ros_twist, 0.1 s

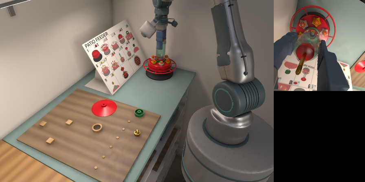R 469 -344 188, -2 1 -100, -12 99 2, 53. Base. Camera 64 645 694, 39 -69 -61, -88 -48 -1

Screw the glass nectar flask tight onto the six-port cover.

twist: {linear: {x: 0.048, y: -0.010, z: -0.001}, angular: {x: -0.10, y: 0.07, z: -1.91}}
gripper: {position: 0.043}
cmd_vel: {linear: {x: 0.000, y: 0.000}, angular: {z: 0.00}}
